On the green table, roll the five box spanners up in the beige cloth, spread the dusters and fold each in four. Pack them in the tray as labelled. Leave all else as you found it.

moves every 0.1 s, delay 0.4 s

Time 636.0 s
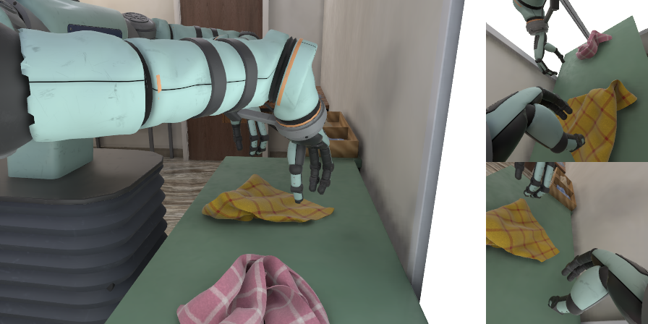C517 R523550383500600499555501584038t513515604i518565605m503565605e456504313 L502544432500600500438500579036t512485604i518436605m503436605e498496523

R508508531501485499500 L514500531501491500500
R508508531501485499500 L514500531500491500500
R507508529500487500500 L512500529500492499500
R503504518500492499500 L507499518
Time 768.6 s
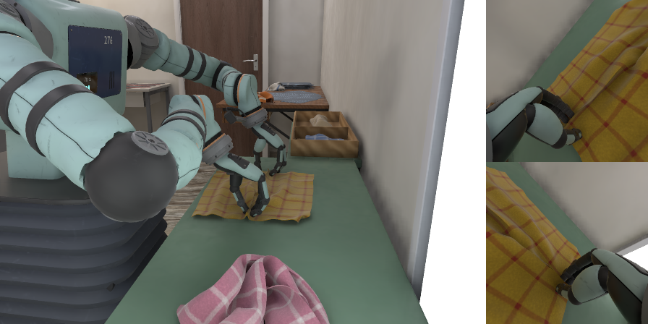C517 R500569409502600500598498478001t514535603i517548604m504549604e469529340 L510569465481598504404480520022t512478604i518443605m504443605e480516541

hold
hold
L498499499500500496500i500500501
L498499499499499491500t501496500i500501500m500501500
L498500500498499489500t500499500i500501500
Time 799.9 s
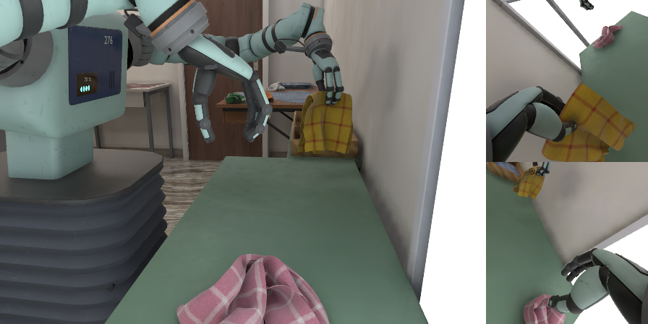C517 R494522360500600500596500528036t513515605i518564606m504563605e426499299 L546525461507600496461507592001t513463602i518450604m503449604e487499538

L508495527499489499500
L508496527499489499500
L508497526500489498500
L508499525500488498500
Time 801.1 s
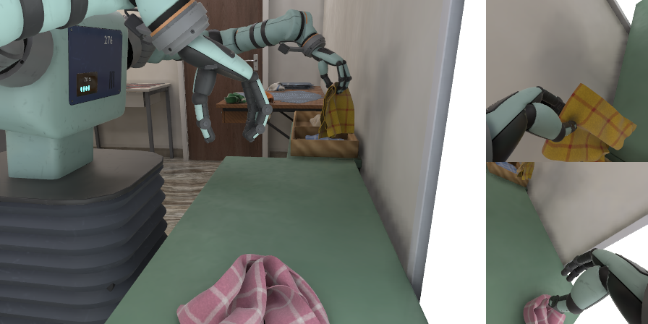C517 R494522360500600500596500528036t513515605i518564606m504563605e426499299 L558524495517599498422514561001t513463602i518450604m503449604e473493552

L508499525500489498500
L508500524500489498500
L507501521500491498500
L506502519500492498500
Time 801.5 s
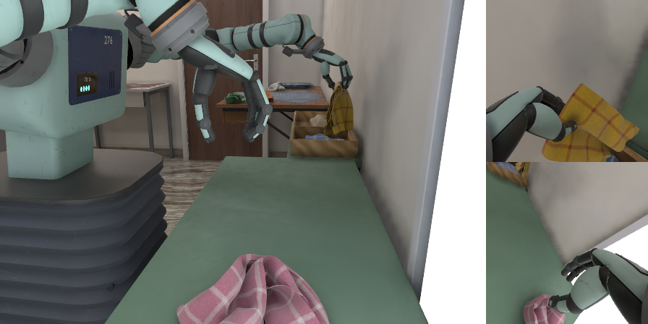C517 R494522360500600500596500528036t513515605i518564606m504563605e426499299 L562524506519598500413517546001t512463602i518450604m503449604e470492554

L506502517500493498500
L506502517500493498500
L506502517500493498500
L506503517500493498500
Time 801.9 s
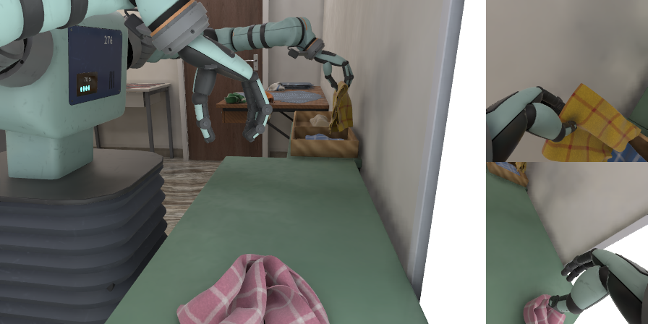C517 R494522360500600500596500528036t513515605i518564606m504563605e426499299 L566525516522598503407519532001t512463602i518450604m503449604e469492555

L506503517500493498500
L506503516500494498500
L504507509
L501511502500499499500
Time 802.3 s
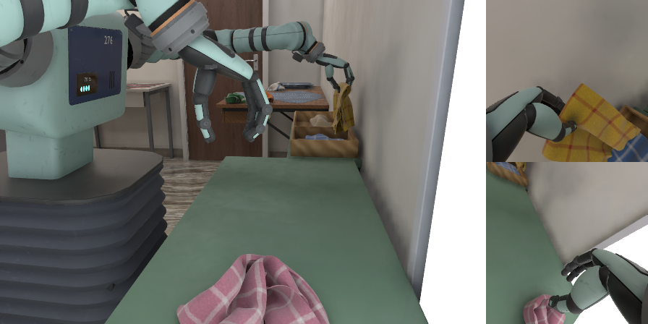C517 R494522360500600500596500528036t513515605i518564606m504563605e426499299 L569527524524597505405522522001t512463602i518450604m503449604e468493555

L500513500
L500512499
L499507500
hold
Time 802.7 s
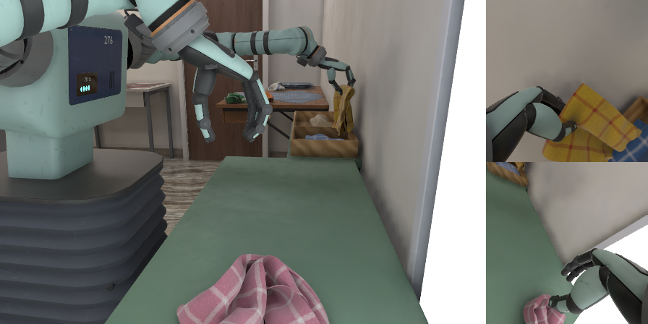C517 R494522360500600500596500528036t513515605i518564606m504563605e426499299 L572531530525597506404524516001t512463602i518450604m503449604e469495555

hold
hold
hold
L499498499
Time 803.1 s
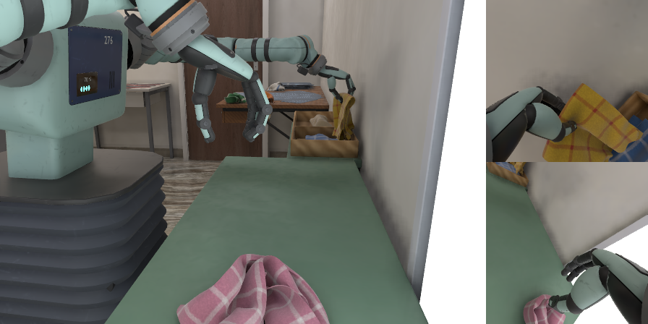C517 R494522360500600500596500528036t513515605i518564606m504563605e426499299 L572535530526597506404524515001t512463602i518450604m503449604e469497554

L499498498
hold
hold
hold
L494498501
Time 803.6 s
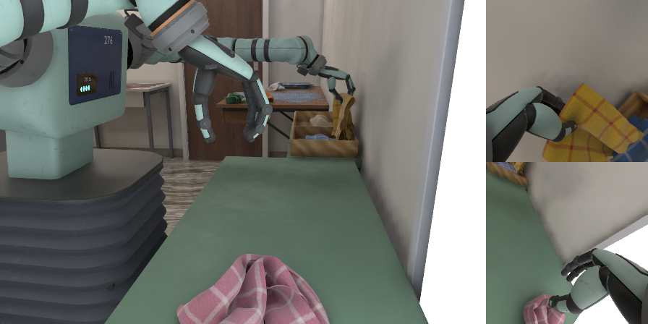C517 R494522360500600500596500528036t513515605i518564606m504563605e426499299 L572535529526596506404524515001t512463602i518450604m503449604e469497554

L489499502
L487499502
L488499501
L493499501
L497498500
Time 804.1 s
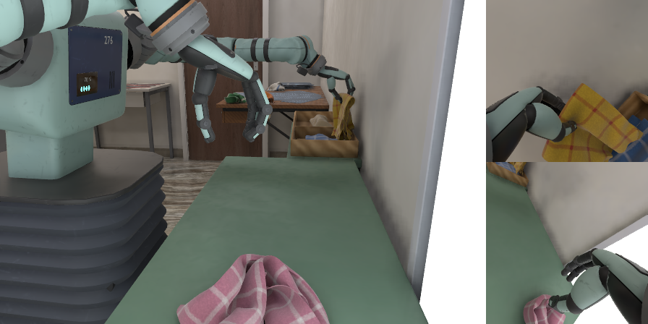C517 R494522360500600500596500528036t513515605i518564606m504563605e426499299 L570535530526596506404525515001t512463602i518450604m503449604e467496556

hold
hold
hold
hold
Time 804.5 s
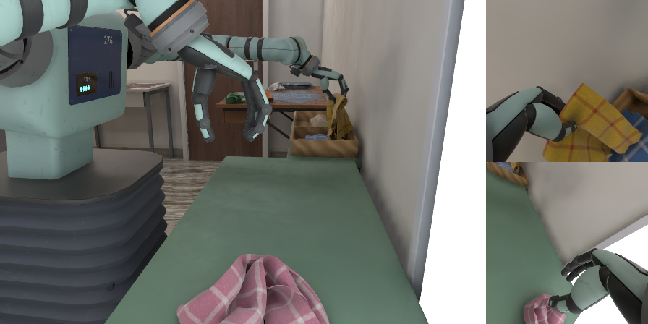C517 R494522360500600500596500528036t513515605i518564606m504563605e426499299 L567536530526596506404525515001t512463602i518450604m503449604e464494557

hold
hold
hold
hold
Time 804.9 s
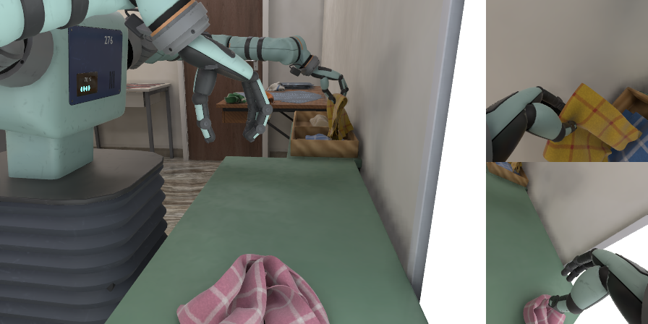C517 R494522360500600500596500528036t513515605i518564606m504563605e426499299 L567536530526596506404524515001t512463602i518450604m503449604e464494557

L499498500500499500500
hold
hold
hold
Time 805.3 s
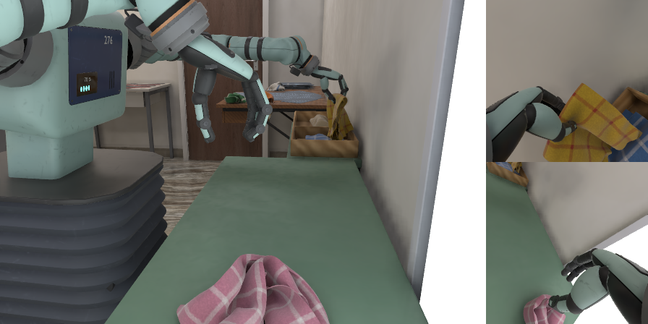C517 R494522360500600500596500528036t513515605i518564606m504563605e426499299 L567536530526596506404524515001t512463602i518450604m503449604e464494557

L498492499501500501500
L497486499501500502500
L497483500501500502500
L498484500501500502500
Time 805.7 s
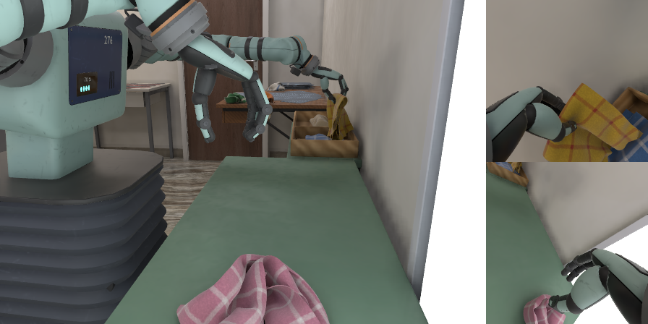C517 R494522360500600500596500528036t513515605i518564606m504563605e426499299 L567535530525597506404524515001t512463602i518450604m503449604e464494557

L498490500500500502500
L499496500
hold
hold
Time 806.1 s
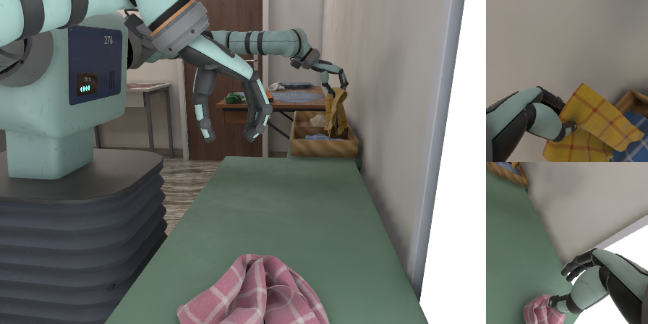C517 R494522360500600500596500528036t513515605i518564606m504563605e426499299 L567530530522597508403521515001t512463602i518450604m503449604e465492557

hold
hold
hold
hold
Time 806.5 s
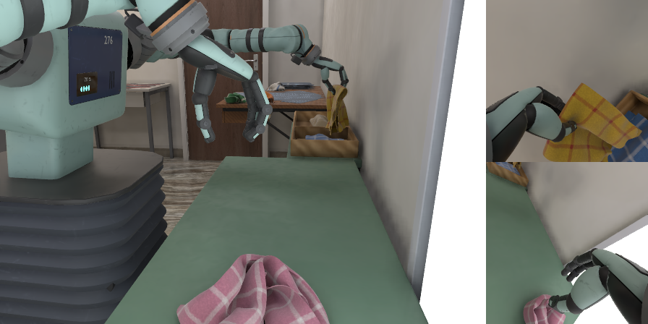C517 R494522360500600500596500528036t513515605i518564606m504563605e426499299 L567529530521597507403520515001t512463602i518450604m503449604e465491556

hold
hold
hold
hold
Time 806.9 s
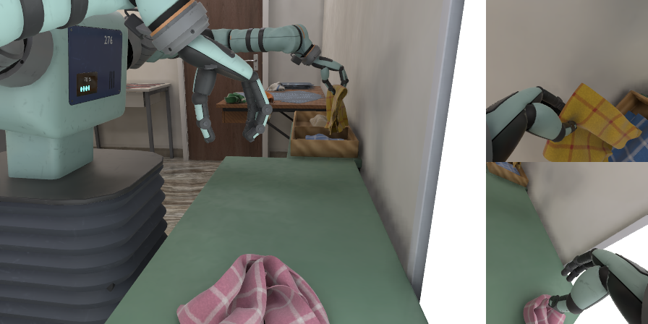C517 R494522360500600500596500528036t513515605i518564606m504563605e426499299 L567529530521597508403520515001t512463602i518450604m503449604e465491557

hold
hold
hold
L494502501499501501500
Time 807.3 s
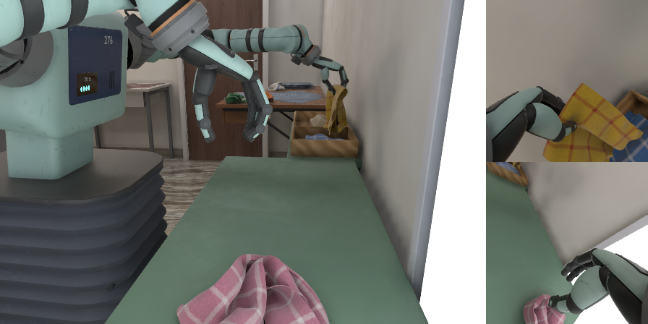C517 R494522360500600500596500528036t513515605i518564606m504563605e426499299 L567529530521597507403520515001t512463602i518450604m503449604e465491557

L490507501499501503500
L492508501
L496506501
L499505500
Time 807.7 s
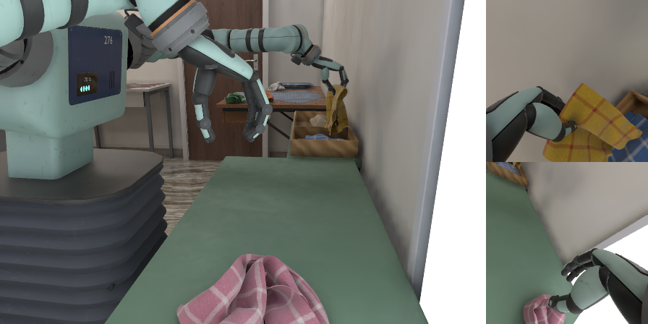C517 R494522360500600500596500528036t513515605i518564606m504563605e426499299 L566530530521598507403520515001t512463602i518450604m503449604e465491557

L500505499
L504503499499500498500
L509501498499500496500
L512500498499500495500
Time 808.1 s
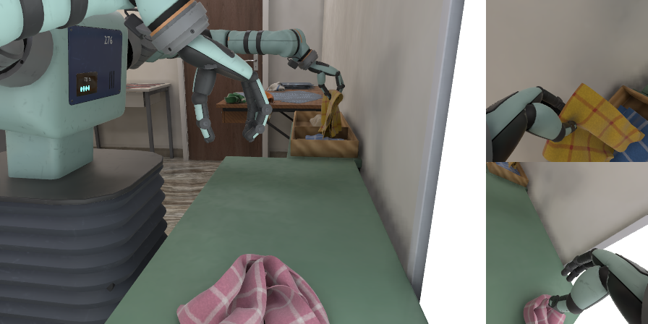C517 R494522360500600500596500528036t513515605i518564606m504563605e426499299 L564533531519598506403518516001t512463602i518450604m503449604e464492557

L512499498500500495500
L510499498500500495500
L507498498499500494500
L506498498499500494500
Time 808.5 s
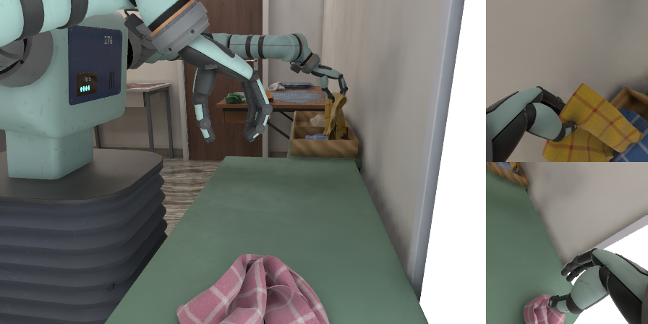C517 R494522360500600500596500528036t513515605i518564606m504563605e426499299 L568535530523597505404522515001t512463602i518450604m503449604e466495556

L506499498499500494500
L506499499499500494500
L506499499499500494500
hold
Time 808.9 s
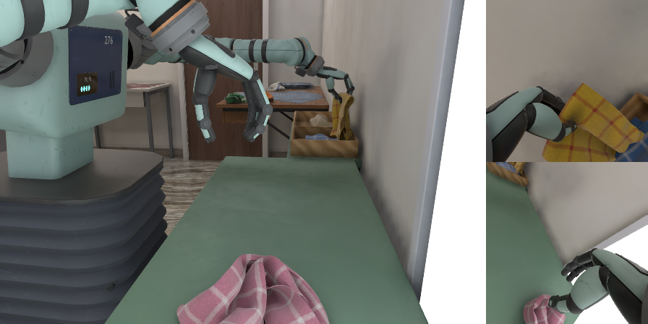C517 R494522360500600500596500528036t513515605i518564606m504563605e426499299 L573535529532595504406531515001t512463602i518450604m503449604e467498555

L500498499500500498500
hold
hold
Lm500504499
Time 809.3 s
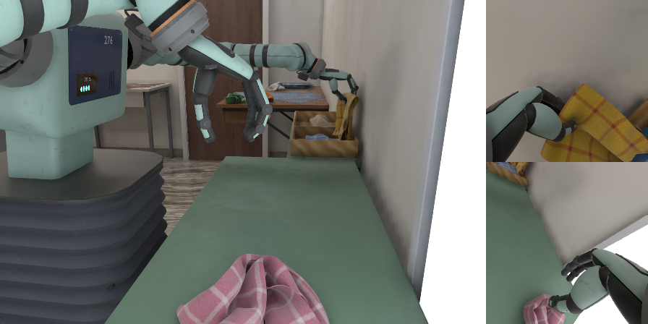C517 R494522360500600500596500528036t513515605i518564606m504563605e426499299 L576535529538593503408537515001t512463602i518450604m503449604e468500555

L499499500
hold
Lt502490496
Li500508497
hold
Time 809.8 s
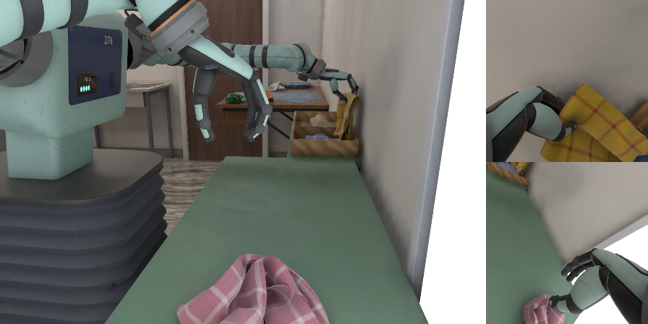C517 R494522360500600500596500528036t513515605i518564606m504563605e426499299 L576535529539592503409538515001t512463602i518450604m503449604e467501555

hold
hold
hold
L500499500499500497500
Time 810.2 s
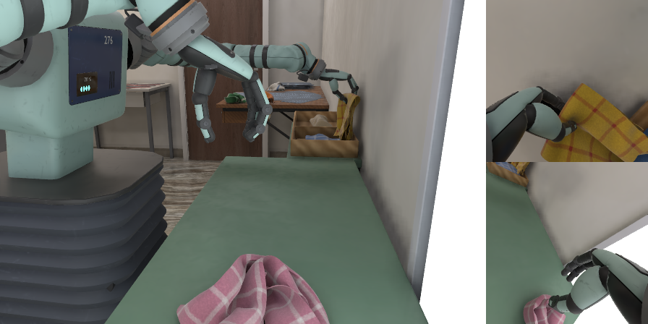C517 R494522360500600500596500528036t513515605i518564606m504563605e426499299 L576535529539592503409538515001t512463602i518450604m503449605e467501555

L501500500499500495500
L501500500499500494500
L501500499498500493500
L501501499498501493500
L501501500499501494500
L500502500499500496500
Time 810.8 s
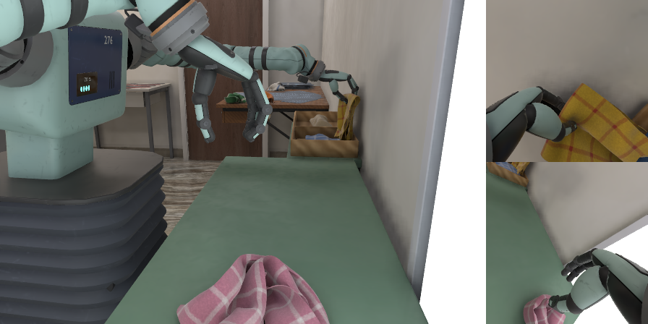C517 R494522360500600500596500528036t513515605i518564606m504563605e426499299 L577536529544590502411543514001t512463602i518450604m503449605e466503555

L498504500
L497504500
L497504500
L494502500
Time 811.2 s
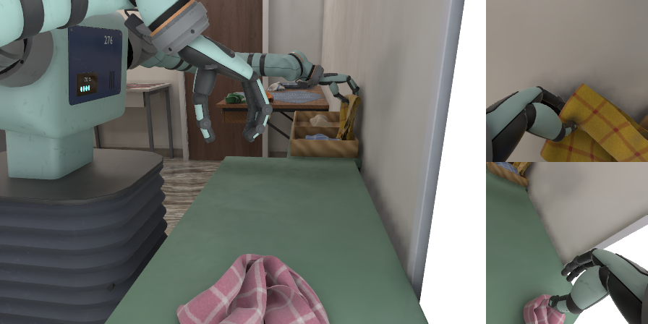C517 R494522360500600500596500528036t513515605i518564606m504563605e426499299 L578537529551586499415551514001t512463602i518450604m503449605e465507555

L490500500
L488499501
L488498502
L488499502
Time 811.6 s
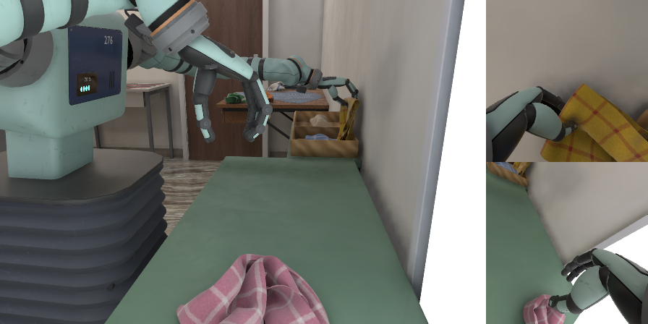C517 R494522360500600500596500528036t513515605i518564606m504563605e426499299 L577539529552586499415551514001t512463602i518450604m503449605e464509555

L488499501
L488500501
L488502501
L488502502499501500500
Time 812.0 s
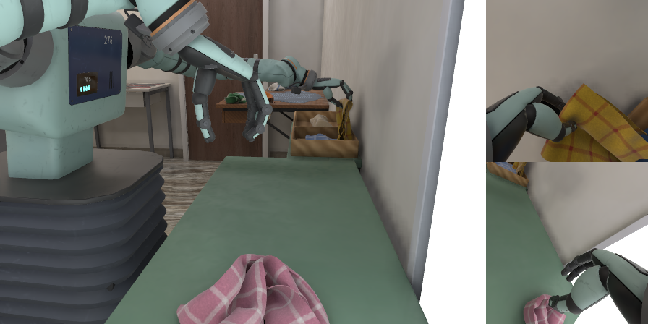C517 R494522360500600500596500528036t513515605i518564606m504563605e426499299 L572540530552586499415551514001t512463602i518450604m503449605e460508558

L488502502
L488502501
L488503501
L489504502499500500500
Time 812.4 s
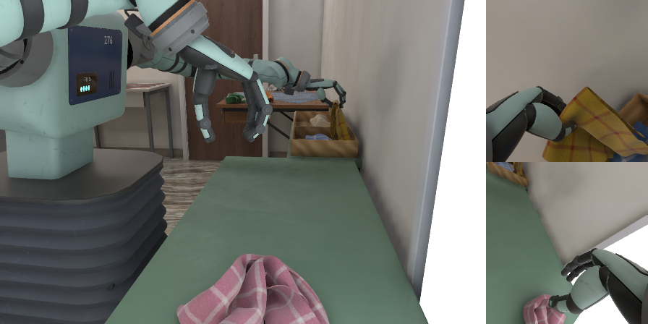C517 R494522360500600500596500528036t513515605i518564606m504563605e426499299 L567541530552586498415551514001t512463602i518450604m503449605e455508560

L490504502
L490505501499501500500
L489505501
L489505501
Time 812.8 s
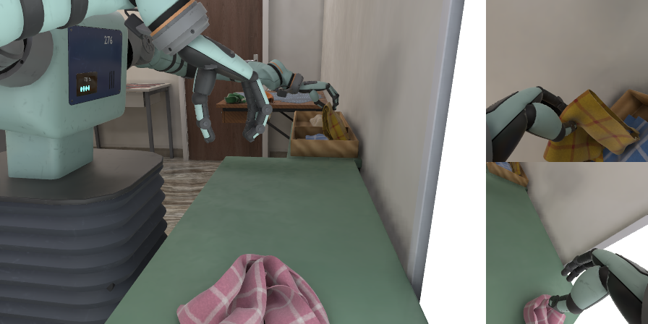C517 R494522360500600500596500528036t513515605i518564606m504563605e426499299 L562542531552586498415552514001t512463602i518450604m503449605e451509561

L491504501499500501500
L494502501
L497500500500500500500
hold
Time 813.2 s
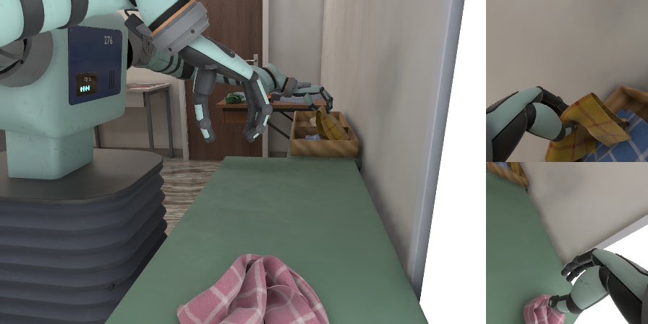C517 R494522360500600500596500528036t513515605i518564606m504563605e426499299 L558545532552585496416552514001t512463602i518450604m503449605e447510562

hold
hold
hold
hold
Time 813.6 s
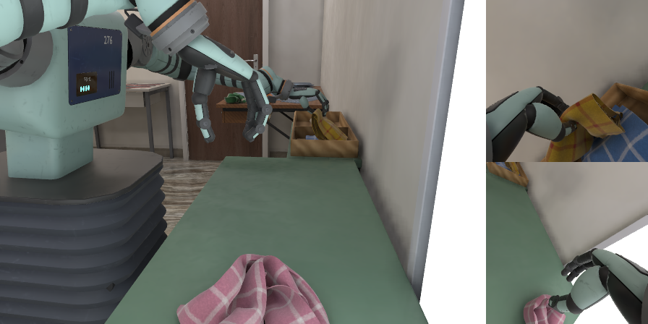C517 R494522360500600500596500528036t513515605i518564606m504563605e426499299 L556547532551586496415551513001t512463602i518450604m503449605e446510562

L498499500
L496501500
L495502500
L495503501499501500500
L495503501
L495502500
L495502500
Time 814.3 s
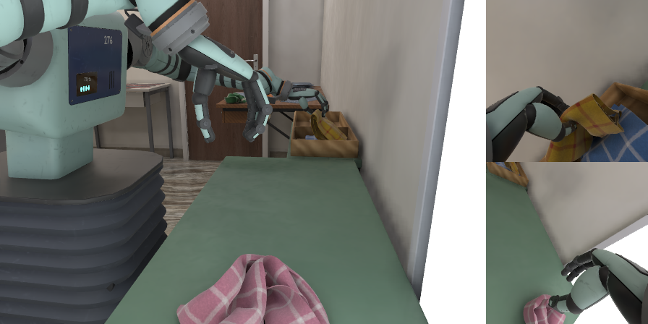C517 R494522360500600500596500528036t513515605i518564606m504563605e426499299 L555548532551586495415551514001t512463602i518450604m503449605e445511562

L495502500
L495502500
L495502500
L495503501499501500500
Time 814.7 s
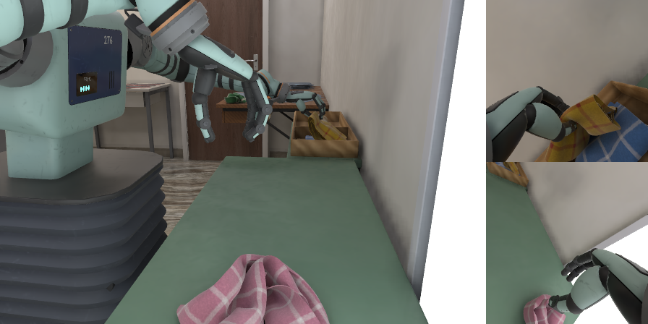C517 R494522360500600500596500528036t513515605i518564606m504563605e426499299 L554550532551586494415551514001t512463602i518450604m503449605e443512563

L495503501
L496503500
L496503500
L496503500500500501500
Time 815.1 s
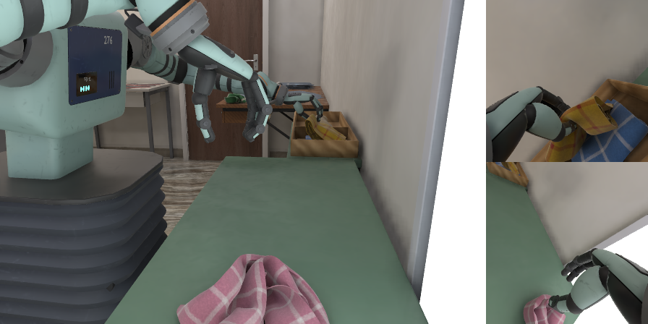C517 R494522360500600500596500528036t513515605i518564606m504563605e426499299 L552551533551586494415551514001t512463602i518450604m503449605e441512563

L496503500
L497503500
L497503500
L496503500499500501500
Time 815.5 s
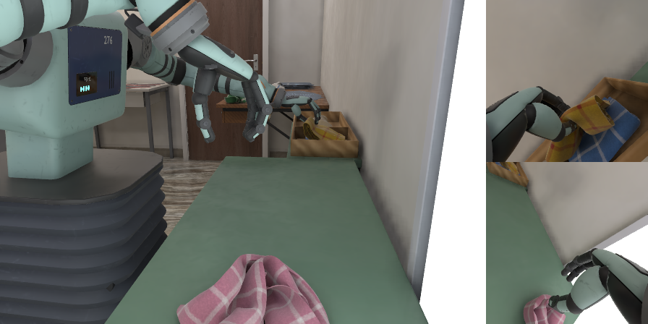C517 R494522360500600500596500528036t513515605i518564606m504563605e426499299 L550554533550586493415551514001t512463602i518450604m503449605e440513563

L496502500
L497503500
L498504500
L498504500500501501500
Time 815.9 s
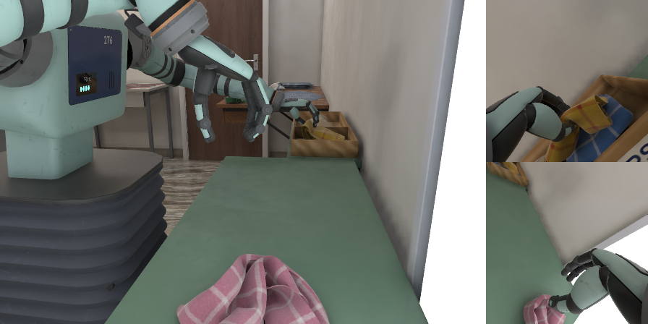C517 R494522360500600500596500528036t513515605i518564606m504563605e426499299 L549556533550587492415550513001t512463602i518450604m503449605e439514563

L498503500
L498503500501500501500
L498502500
hold
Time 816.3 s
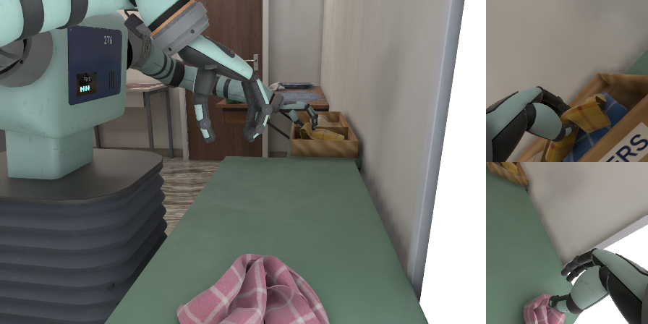C517 R494522360500600500596500528036t513515605i518564606m504563605e426499299 L549558533549587492414549514001t512463602i518450604m503449605e439515562

hold
L499497500
L500495500500500501500t502491497i499507498
L501495499500500502500t501493498i499505498m500503499
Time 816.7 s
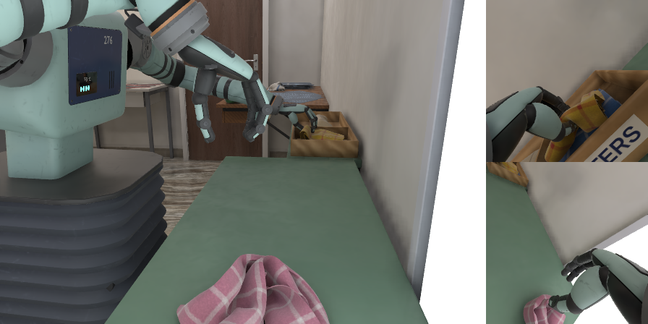C517 R494522360500600500596500528036t513515605i518564606m504563605e426499299 L548560533548587493414549514001t512463602i518450604m503449605e439515562

L501495499t501495498m500502499
L500495499500499501500t501498499i500503499
L500495499500499502500t501505501i500500501m500499500
L500496500500500503500t500511502i500497501m500497501e508485502
L500496500500500503500t500511502
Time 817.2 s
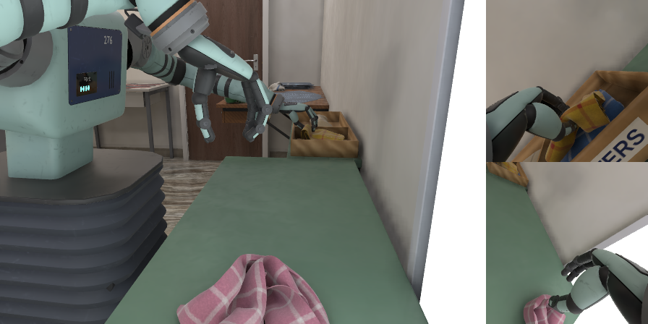C517 R494522360500600500596500528036t513515605i518564606m504563605e426499299 L549558533546588493413547514001t512463603i518450605m503449605e441513563

L500496499501500503500t500510501i500495500m500496500
L500496499501500504500t500503500i500498500m500499500
L500496499500500504500t500504500i500496500m500496500
L499496500500500504500t500503500
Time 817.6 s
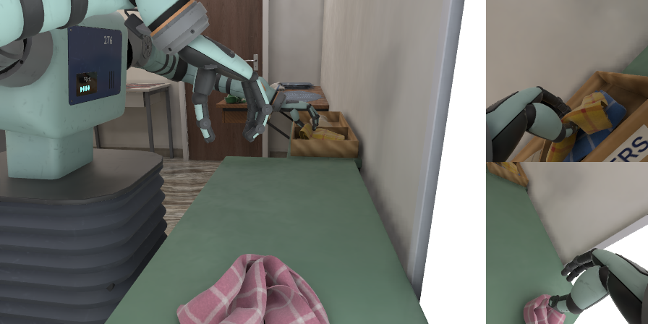C517 R494522360500600500596500528036t513515605i518564606m504563605e426499299 L549557533543590493411544514009t513470604i518448605m503448605e443508563

L497495501501500504500
L494494501501500504500
L492493500500500504500
L492493500500500504500
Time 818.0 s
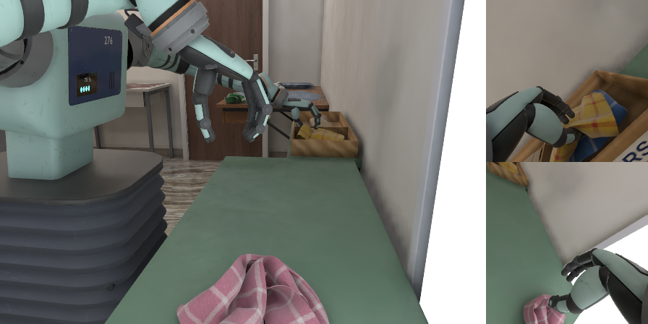C517 R494522360500600500596500528036t513515605i518564606m504563605e426499299 L550557533538592494409539514020t513477604i518444605m503444605e446502564

L492493501501501504500
L492493501501501504500
L492493501501500504500
L492492501501500504500
